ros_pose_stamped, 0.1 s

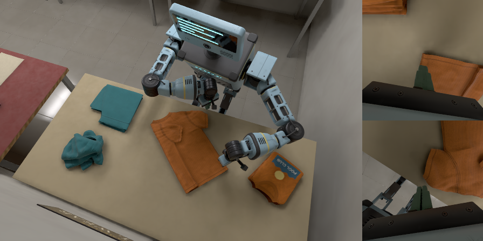R 258 61 83, 0 0 -100, 86 -51 0, 1. L 509 311 74, 0 -1 -100, 86 -51 0, 0. Base. Camera 906 298 1239, -38 -25 -89, -51 86 -3
right_pose: {position: {x: 0.2583, y: 0.0613, z: 0.0829}, orientation: {x: -0.869, y: -0.496, z: -0.001, w: 0.002}}
right_gripper: {position: 0.0015}
left_pose: {position: {x: 0.5093, y: 0.3114, z: 0.0739}, orientation: {x: 0.869, y: 0.495, z: -0.004, w: 0.002}}
left_gripper: {position: 0.0000}
base: {forward: 0.0000, left: 0.0000, turn_left: 0.000}

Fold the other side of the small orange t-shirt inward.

right_pose: {position: {x: 0.2712, y: 0.0629, z: 0.0779}, orientation: {x: -0.869, y: -0.495, z: -0.001, w: 0.002}}
right_gripper: {position: 0.0200}
left_pose: {position: {x: 0.5193, y: 0.3101, z: 0.0679}, orientation: {x: 0.869, y: 0.495, z: -0.004, w: 0.001}}
left_gripper: {position: 0.0210}
base: {forward: 0.0001, left: -0.0001, turn_left: 0.000}
